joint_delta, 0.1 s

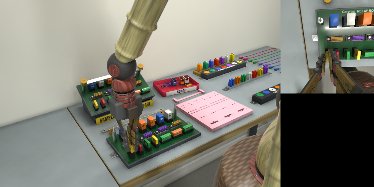R joints -29 5 41 105 0 30 -149, 427 219 64, 0 0 -100, -3 -100 0, 7. Torso joints 258. Base. Camera -160 514 589, 77 -45 -46, -53 -84 -6

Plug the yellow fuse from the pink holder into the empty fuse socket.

R499508506498498489503493 B500500500
